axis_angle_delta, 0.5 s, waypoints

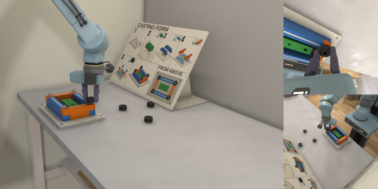R 503 -19 71, 0 0 -100, 64 -77 0, 27. Camera 87 -837 390, 57 76 -31, 81 -59 4

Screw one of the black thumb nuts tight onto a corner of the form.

position: -1.1 -0.3 0.0; rotation: 0.00 -0.02 -1.00 50.5; gripper: 0.0
